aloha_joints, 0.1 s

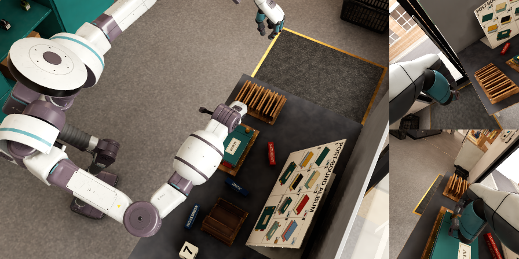R joints 120 20 -75 91 85 -67 0, 763 162 909, -2 -1 -100, 35 94 -2, 3, tips 24 40 133, 27 73 136, 8 54 89. L joints -40 116 103 82 91 -80 5, 819 476 1124, -1 -1 -100, -97 26 0, 2, tips 21 -41 153, 24 -74 155, 9 -54 92. Torso joints 275. Base. Camera 845 -683 2372, -14 47 -87, 97 25 -1
[-0.690, 2.020, 1.798, 1.439, 1.584, -1.388, 0.080, 0.02, 0.021, -0.041, 0.153, 0.024, -0.074, 0.155, 0.009, -0.054, 0.092, 2.090, 0.346, -1.307, 1.581, 1.475, -1.165, -0.004, 0.02, 0.024, 0.040, 0.133, 0.027, 0.073, 0.136, 0.008, 0.054, 0.089, 0.275, 0.000, 0.000, 0.000]

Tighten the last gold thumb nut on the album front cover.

[-0.691, 2.020, 1.797, 1.439, 1.583, -1.387, 0.080, 0.02, 0.022, -0.041, 0.153, 0.024, -0.074, 0.155, 0.009, -0.054, 0.093, 2.098, 0.359, -1.334, 1.692, 1.206, -1.207, 0.489, 0.00, 0.025, 0.045, 0.132, 0.028, 0.068, 0.134, 0.008, 0.054, 0.086, 0.276, 0.000, 0.000, 0.000]
